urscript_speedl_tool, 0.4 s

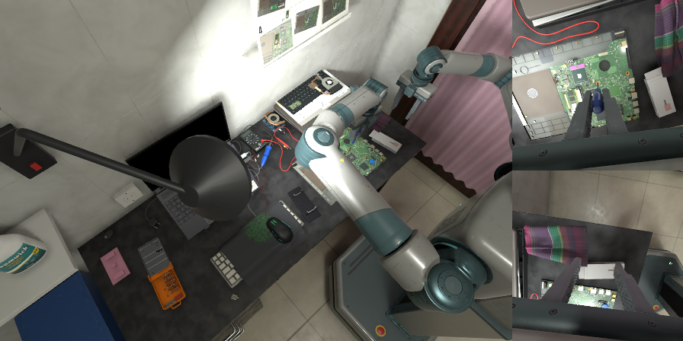R 545 984 785, 0 100 0, 64 0 -77, 60. L 348 1015 687, 0 100 0, 84 -1 55, 19. Base. Camera 1131, -5 88 47, 100 5 0

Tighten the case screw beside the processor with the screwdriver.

speedl(in_tool([0.000, 0.000, 0.000, 0.00, 0.00, 0.00]), a=5) # right
rq_move(135) # right
speedl(in_tool([0.000, 0.004, 0.000, -0.01, 0.00, 2.10]), a=5) # left
rq_move(255) # left
set_base([0.000, 0.000, 0.000])
